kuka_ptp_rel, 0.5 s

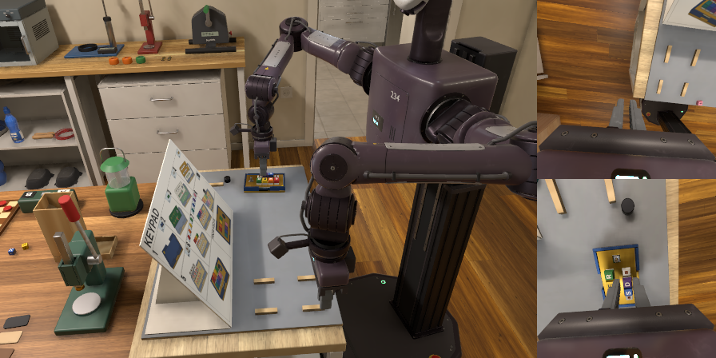R joints 112 62 -124 120 -72 2 -17, 398 -270 63, 0 0 -100, -30 -95 0, 22. L joints 141 63 -139 103 -84 20 -69, 450 385 190, 0 0 -100, -18 -98 0, 10. Torso joints 685. Base. Camera 668 855 800, -20 -81 -56, -96 26 -3

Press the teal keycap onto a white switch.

R: PTP_REL {A1 -3.65, A2 -16.36, A3 4.40, A4 -25.23, A5 -0.73, A6 16.05, A7 12.97}
R: GRIP(25.7)
L: PTP_REL {A1 0.02, A2 0.02, A3 0.01, A4 0.08, A5 -0.01, A6 -0.03, A7 0.06}
L: GRIP(9.8)
